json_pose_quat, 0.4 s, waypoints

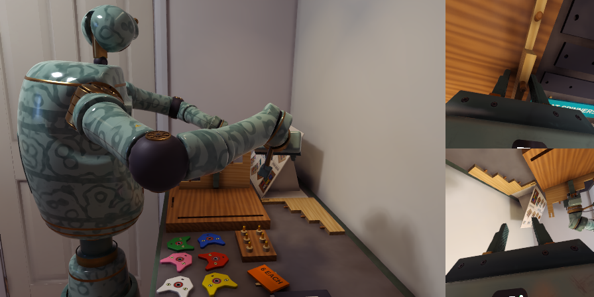R 510 -235 266, 46 71 -54, -86 51 -7, 50. L 421 143 66, 0 0 -100, 15 99 0, 40. Base. Camera 132 -1051 504, 25 94 -24, 97 -25 2
{"right": {"position": [0.510, -0.235, 0.266], "rotation": [0.431, -0.448, 0.754, 0.212], "gripper": 0.050}, "left": {"position": [0.421, 0.143, 0.066], "rotation": [0.001, -0.073, -0.997, 0.000], "gripper": 0.040}, "base": [0.000, 0.000, 0.000]}

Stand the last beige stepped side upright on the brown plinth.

{"right": {"position": [0.512, -0.224, 0.260], "rotation": [0.422, -0.480, 0.743, 0.199], "gripper": 0.038}, "left": {"position": [0.420, 0.143, 0.085]}}
